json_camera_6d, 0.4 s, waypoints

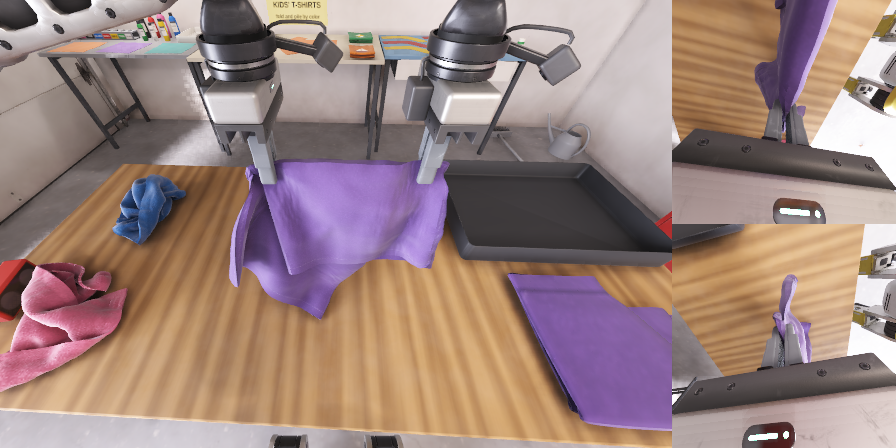R 121 -71 339, 0 67 74, -1 74 -67, 4. L -91 -72 340, 0 67 74, -1 74 -67, 7. Base. Head 0 48. Camera 521, 0 -67 -74
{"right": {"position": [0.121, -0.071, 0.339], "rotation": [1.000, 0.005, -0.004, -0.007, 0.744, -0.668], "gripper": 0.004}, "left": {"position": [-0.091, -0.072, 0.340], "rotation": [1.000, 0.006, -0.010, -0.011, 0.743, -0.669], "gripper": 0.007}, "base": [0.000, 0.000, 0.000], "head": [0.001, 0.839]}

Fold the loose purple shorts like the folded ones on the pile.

{"right": {"position": [0.122, -0.069, 0.337], "rotation": [0.999, 0.026, -0.024, -0.035, 0.739, -0.673], "gripper": 0.000}, "left": {"position": [-0.091, -0.074, 0.341], "rotation": [1.000, 0.010, -0.014, -0.017, 0.743, -0.669], "gripper": 0.004}, "base": [0.000, 0.000, 0.000], "head": [0.001, 0.839]}
